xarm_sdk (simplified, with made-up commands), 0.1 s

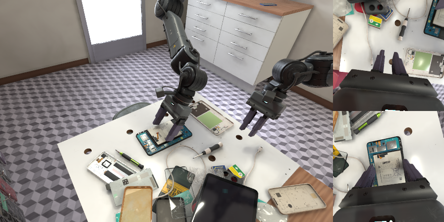R 442 -3 30, 49 -5 -87, -9 -100 1, 78. L 238 192 79, 44 0 -90, 1 -100 0, 24. Camera 723 353 520, -47 -58 -66, -80 60 5
right.set_servo_cartesian([441.6, -3.5, 30.1, 179.5, -29.5, -4.9])
right.set_gripper_position(708)
left.set_servo_cartesian([238.4, 192.2, 78.8, 179.8, -25.8, 0.4])
left.set_gripper_position(219)

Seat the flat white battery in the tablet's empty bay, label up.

right.set_servo_cartesian([441.2, -2.0, 27.1, 179.3, -29.6, -5.0])
right.set_gripper_position(664)
left.set_servo_cartesian([238.4, 192.6, 78.9, 179.8, -25.8, 0.4])
